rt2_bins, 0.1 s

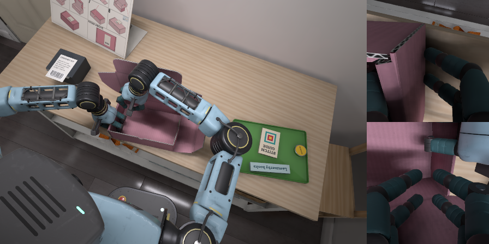R 460 65 112, 1 34 -94, -4 94 34, 12, tips 19 -14 131, 19 14 131, -19 13 130, -19 -14 131. L 394 126 18, 0 -14 -99, -2 99 -14, 9, tips 19 3 128, 19 -23 129, -19 -23 129, -19 1 127. Base. Camera 123 -167 862, 38 3 -92, 22 -97 6

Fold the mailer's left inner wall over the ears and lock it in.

0 128 130 127 128 128 128 224 128 128 128 128 128 128 128 128 128 128 128 128 128 128 128 128 128 128 255 128 127 127 128 128 128 128 128 128 128 126 126 128 128 128
